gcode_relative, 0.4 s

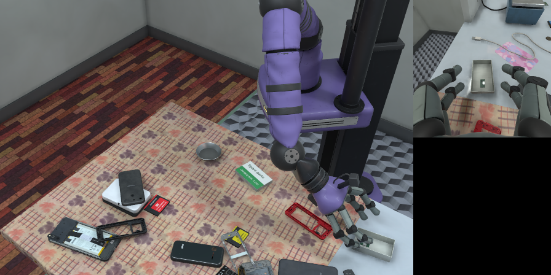R 62 584 61, -68 44 -59, 54 84 0, 69, tips 18 -43 147, 18 43 147, -18 44 147, -18 -43 147. Camera 504 1180 926, -10 -74 -67, -99 13 0

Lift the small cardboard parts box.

G91 G1 X-10.5 Y7.0 Z-26.5 A0.0 B0.0 C0.0 S59.2
M100 (thumb) 0.0 -0.6 -1.0
M100 (index) 0.0 -0.5 -0.6
M100 (middle) 0.0 -1.4 0.0
M100 (ring) 0.0 0.2 0.0
